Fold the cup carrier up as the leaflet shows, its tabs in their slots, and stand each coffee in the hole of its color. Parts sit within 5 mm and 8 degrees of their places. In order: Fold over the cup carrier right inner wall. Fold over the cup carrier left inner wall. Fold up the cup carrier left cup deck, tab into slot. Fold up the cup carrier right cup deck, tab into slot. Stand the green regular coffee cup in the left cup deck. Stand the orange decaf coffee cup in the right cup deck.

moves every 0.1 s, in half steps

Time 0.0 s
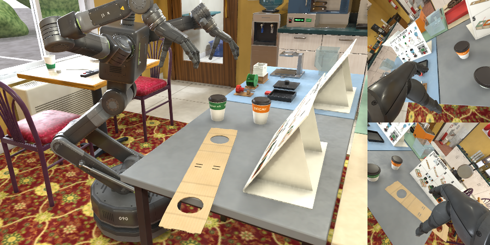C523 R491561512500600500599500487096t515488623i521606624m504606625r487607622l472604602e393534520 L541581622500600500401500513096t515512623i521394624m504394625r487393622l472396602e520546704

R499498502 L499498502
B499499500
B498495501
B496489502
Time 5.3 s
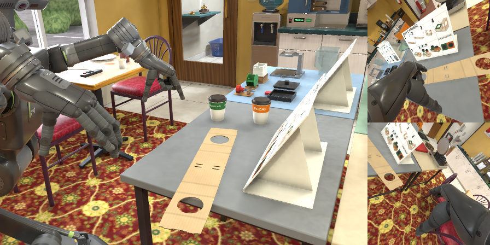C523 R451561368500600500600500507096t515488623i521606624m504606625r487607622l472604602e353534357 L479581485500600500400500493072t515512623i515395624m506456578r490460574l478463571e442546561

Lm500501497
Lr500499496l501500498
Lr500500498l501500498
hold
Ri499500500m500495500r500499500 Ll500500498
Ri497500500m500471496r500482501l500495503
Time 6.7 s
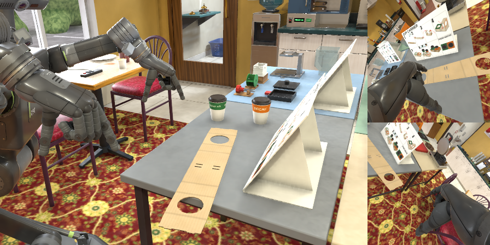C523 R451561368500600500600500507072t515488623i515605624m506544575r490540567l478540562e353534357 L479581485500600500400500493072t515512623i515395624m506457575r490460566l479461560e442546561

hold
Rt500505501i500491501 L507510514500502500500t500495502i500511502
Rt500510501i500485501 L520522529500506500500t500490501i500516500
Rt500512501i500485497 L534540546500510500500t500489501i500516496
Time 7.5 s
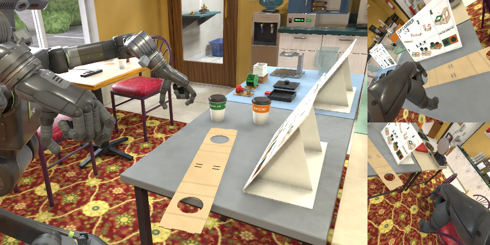C523 R451561368500600500600500507039t515507621i516578611m506543575r490540566l479539560e353534357 L489592498499600501400499504040t516494622i516421611m506457575r490460566l479461560e439556575

Rt501510489i500497499 L553560567498516499500t500490487i500503499e478536549
Rt501510495i500496500 L554562570501516498500t501489493i501504500
Rt500505499i501494498m500500499r500500499l500500499 L552562569501516498500t500495499i501506498m500500499r500500499l500500499
Rt500501499i500498500r501500500 L552562569498516499500t500499499i500502500m500500499r500499500
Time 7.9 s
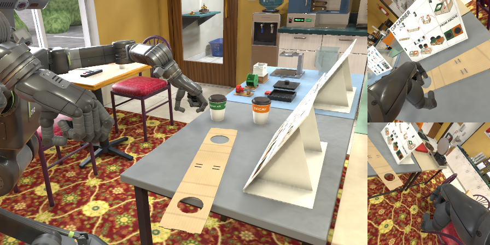C523 R451561368500600500600500507023t517520607i517572608m506543575r490540566l479539560e353534357 L500605511500600501401500515023t516480607i517428608m506457575r490460566l479461560e435564584

Rt500502499r500500501 L553560567498514499500t501498499m500499500
Rt500501499i500499500r500500501 L551556567499514497500t501498499i500500501m500500501
Rt501509498i502490496m500500498r500500498l500500498 L548554561501514498500t501492497i502510496m500500498r500500498l501499499
Rt501501500i500501500m500500501r500500499l501500500 L535542549500510500500t500499500i500500499m500501500r500501500l501500500
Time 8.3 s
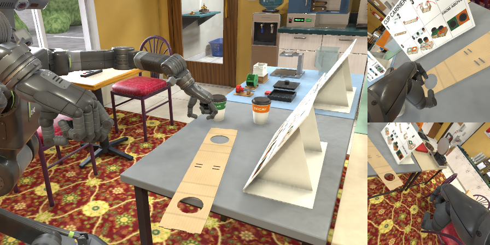C523 R451561368500600500600500507019t516522606i517569607m506543574r490540566l478539559e353534357 L511617524500600500403500525019t517477606i517430608m506456574r490459566l478461559e432570587

Rm500500501 L525528533498508499500i500497501m500500501
Rt500497501i499506502r500500501l500500501 L512512518i499494502m500500501r500500501l500500501
hold
L499498502
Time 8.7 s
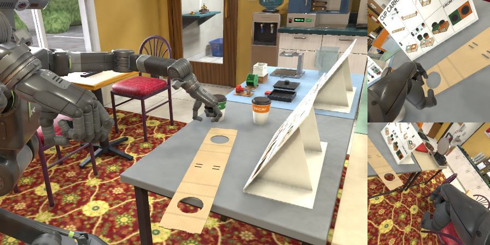C523 R451561368500600500600500507019t517523606i517571607m506543574r490540566l479539559e353534357 L515622529500600500405500530019t517477606i517429607m506457574r490460566l479461560e431573588

hold
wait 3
R496494505 L497496503
hold
hold
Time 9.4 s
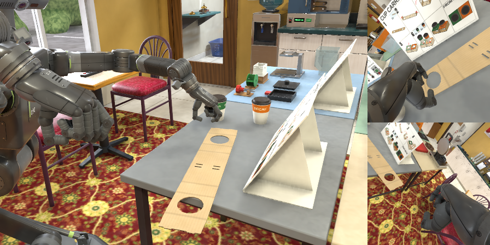C523 R451561368500600500600500507019t517523606i517571607m506543574r490540566l478539559e353534357 L515622529500600500404500530019t517477606i517429607m506457574r490460566l479461560e431573588

hold
hold
R497500501
R500508500502502501500
R504526500505506504500e510520491
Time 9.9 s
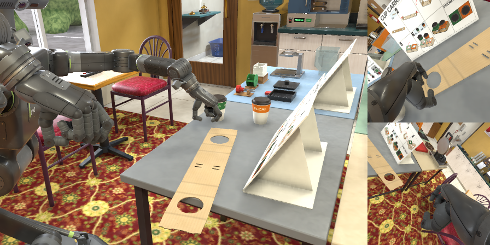C523 R451562368499600501600501506019t517523606i517571607m506543574r490540566l478539559e353534357 L515622530500600500404500530019t517477606i517429607m506457574r490460566l479461560e431573588

R510548502508510508500e523536484 Le502492501
R517572505510514513500e534550478
R525592513511518516500e545558476
R532608525512522518500e559568476 L497498501
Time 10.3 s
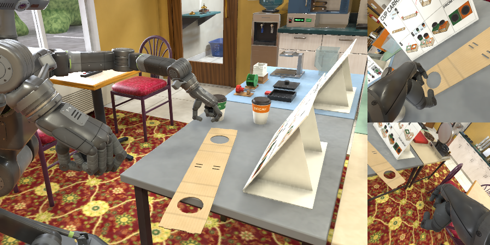C523 R454575369492599507600508498019t517523606i517571607m506543574r490540566l478539559e359543353 L515622529500600500404500530019t517477606i517429607m506457574r490460566l479461560e432572588

R539616541509522519500e569574478
R545620557507522518500e582576484
R550618575502520516500e595574492
R555612592497518512500e607572501
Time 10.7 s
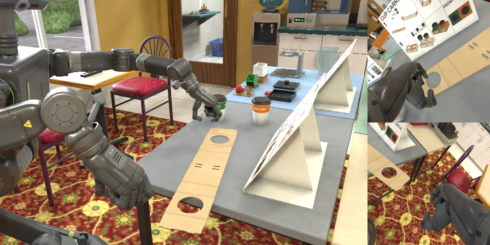C523 R463598380481597515596521484019t517523606i517571607m506543574r490540566l478539559e375557350 L515622529500600500404500530019t517477606i517429607m506457574r490460566l479461560e431572588

R556598606492514508500e613562511
R554582614488512501500e613552522
R551564617485510493500e614540533
R546552619485508489500e609532540
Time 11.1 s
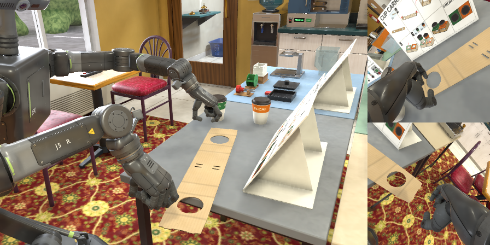C523 R475617404481598509594521473019t517523606i517571607m506543574r490540566l478539559e397568354 L515622529500600500404500530019t517477606i517429607m506457574r490460566l479461560e431572588

R541534615488506484500e601522545
R533522602489504480500e587512545
R527512591491502481500e574504541
R519506574493500482500e560500538
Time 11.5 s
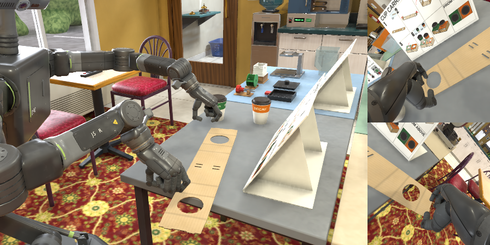C523 R482622421492600503595509470019t517523606i517571607m506543574r490540566l478539559e415571363 L515622529500600500404500530019t517477606i517429607m506457574r490460566l479461560e431571588

R513500558494500484500e547500532
R507500538496500489500e531500523
R504498519499500493500e515498511
R499498506
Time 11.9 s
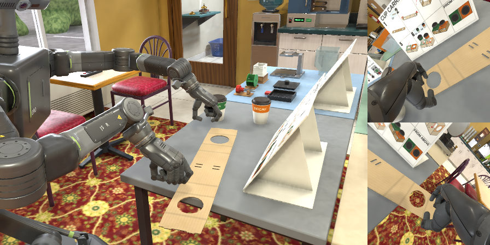C523 R484622429500600500595500470019t517523606i517571607m506543574r490540566l478539559e421571367 L515622530500600500404500530019t517477606i517429607m506457574r490460566l479461560e431571588

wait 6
R498498499
hold
hold
hold
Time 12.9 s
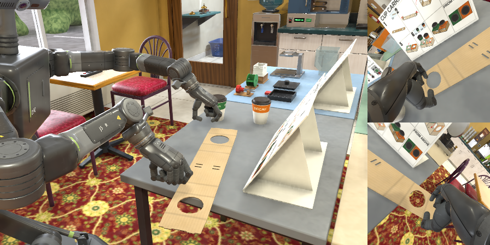C523 R484622429500600500595500470019t517523606i517571607m506543574r490540566l478539559e421571367 L515622529500600500404500530019t517477606i517429607m506457574r490460566l479461560e431571588

R500514504 L502514505
R502532510 L504532511
R505554518 L508556517
R509564519500500500500 L510566517
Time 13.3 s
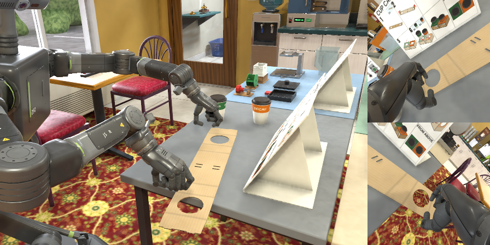C523 R485630431500600500595500470019t517523606i517571607m506543574r490540566l478539559e422573369 L517630532500600500404500530019t517477606i517429607m506457574r490460566l479461560e431574588

R505562518 L509564515
R503552512 L504552511501502498500
R500538509 L501538507
R499530502 L498530504
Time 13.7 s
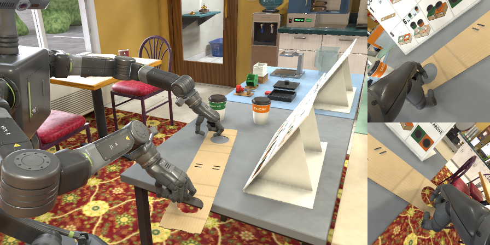C523 R486639433500600500595500470019t517523606i517571607m506543574r490540566l478539559e425579371 L518639533500600500405500531019t517477606i517429607m506457574r490460566l479461560e431580587

R497526501e505506504 L499526502
R497522501 L498522499
R499512502 L500512500
R500504500 L497510501
